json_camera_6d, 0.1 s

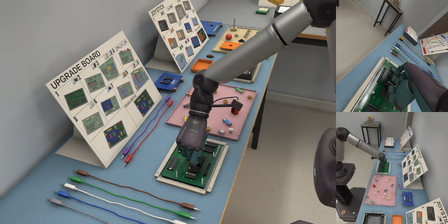R 83 148 959, 2 82 57, -38 54 -75, 5, tips 18 33 106, 18 60 108, 7 45 62, -10 42 56, -22 42 51. Base. Camera 693, -3 -82 -57
{"arm": {"position": [0.083, 0.148, 0.959], "rotation": [0.923, 0.205, -0.325, -0.384, 0.537, -0.751], "gripper": 0.005, "thumb": [0.018, 0.033, 0.106], "index": [0.018, 0.060, 0.108], "middle": [0.007, 0.045, 0.062], "ring": [-0.010, 0.042, 0.056], "little": [-0.022, 0.042, 0.051]}, "base": [0.000, 0.000, 0.000]}

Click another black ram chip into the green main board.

{"arm": {"position": [0.083, 0.150, 0.961], "rotation": [0.925, 0.203, -0.320, -0.379, 0.538, -0.753], "gripper": 0.000, "thumb": [0.018, 0.035, 0.104], "index": [0.019, 0.054, 0.105], "middle": [0.007, 0.045, 0.063], "ring": [-0.011, 0.043, 0.056], "little": [-0.021, 0.041, 0.052]}, "base": [0.000, 0.000, 0.000]}
